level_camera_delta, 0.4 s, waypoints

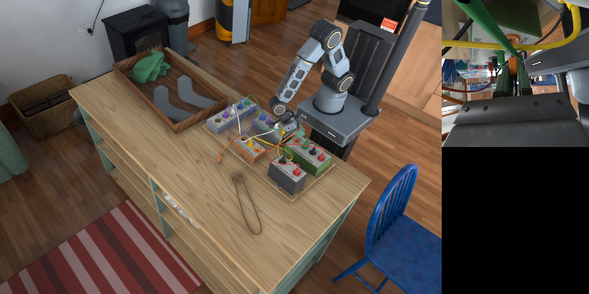R 381 1033 1026, 65 75 -11, 17 0 99, 13. Base. Camera 1171, 1 74 67, 100 -1 0

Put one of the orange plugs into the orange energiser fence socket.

R500509500500500500487 B500500500
